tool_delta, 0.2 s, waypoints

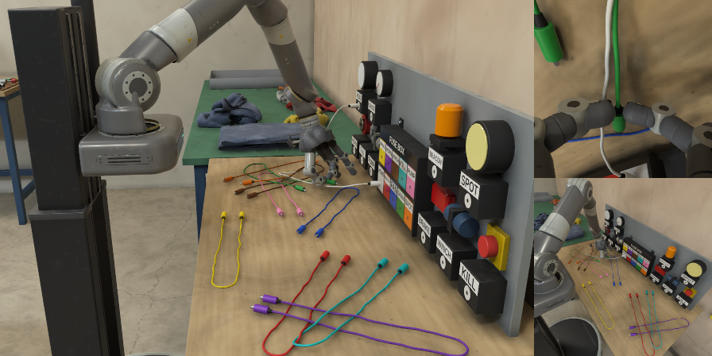R 177 544 1576, 28 94 -17, 65 -6 76, 7, tips 0 -20 158, 30 98 175, 0 10 161, -30 100 175. Base. Camera 573, 0 32 95, 100 1 0

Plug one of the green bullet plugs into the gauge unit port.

R496500473498500496493t500512493i500497501m500482489r500498500 B500500500
